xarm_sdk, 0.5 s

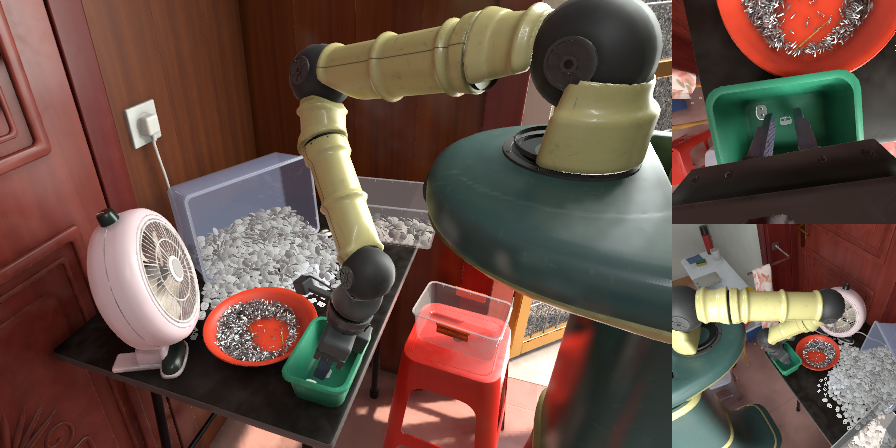R 357 31 29, 34 -2 -94, 8 -100 5, 26. Camera 118 552 640, 32 -80 -51, -93 -36 -3
arm.set_servo_cartesian([357.4, 31.4, 28.6, 177.2, -19.8, 5.6])
arm.set_gripper_position(204)

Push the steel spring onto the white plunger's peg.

arm.set_servo_cartesian([356.6, 33.4, 28.8, 175.7, -14.2, 42.4])
